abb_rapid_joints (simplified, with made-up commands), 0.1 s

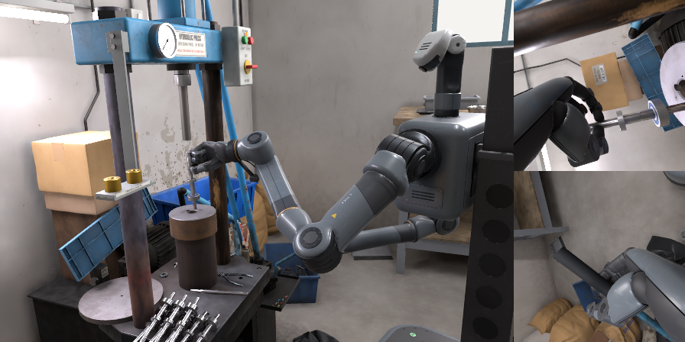R joints 5 3 -54 88 -50 -107 -109, 456 -124 585, 79 -61 1, -27 -36 -89, 18, tips 17 30 124, 25 64 125, 6 64 125, -14 64 121. L joints 14 50 -6 119 -7 -67 -11, 615 435 893, 44 82 -37, -90 39 -19, 0, tips 17 -35 107, 25 -55 109, 6 -46 63, -14 -43 57. Torso joints 406. Base. Camera -316 1150 1168, 66 -71 -24, -74 -67 -4
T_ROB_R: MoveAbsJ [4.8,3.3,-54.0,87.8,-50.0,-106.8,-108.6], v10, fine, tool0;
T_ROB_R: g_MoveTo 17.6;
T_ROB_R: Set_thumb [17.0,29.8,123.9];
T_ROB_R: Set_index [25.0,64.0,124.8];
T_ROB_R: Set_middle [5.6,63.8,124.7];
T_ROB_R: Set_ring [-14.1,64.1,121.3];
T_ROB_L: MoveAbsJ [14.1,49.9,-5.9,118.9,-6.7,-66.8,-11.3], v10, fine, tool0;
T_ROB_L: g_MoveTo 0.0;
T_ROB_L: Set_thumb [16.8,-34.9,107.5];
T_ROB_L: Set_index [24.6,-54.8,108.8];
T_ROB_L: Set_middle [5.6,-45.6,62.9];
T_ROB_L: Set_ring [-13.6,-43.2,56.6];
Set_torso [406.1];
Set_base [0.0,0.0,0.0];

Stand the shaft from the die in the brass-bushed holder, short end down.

T_ROB_R: MoveAbsJ [4.0,3.6,-54.0,88.6,-49.9,-106.0,-107.8], v40, fine, tool0;
T_ROB_R: g_MoveTo 2.6;
T_ROB_R: Set_thumb [17.1,29.8,123.9];
T_ROB_R: Set_index [24.3,50.7,121.3];
T_ROB_R: Set_middle [5.6,63.9,124.4];
T_ROB_R: Set_ring [-14.0,64.2,121.3];
T_ROB_L: MoveAbsJ [9.5,52.3,-0.2,124.3,-5.2,-71.5,-13.1], v300, fine, tool0;
T_ROB_L: Set_thumb [18.9,-44.7,103.5];
T_ROB_L: Set_index [23.6,-44.8,102.8];
T_ROB_L: Set_middle [5.6,-45.6,62.8];
T_ROB_L: Set_ring [-13.5,-43.3,56.6];
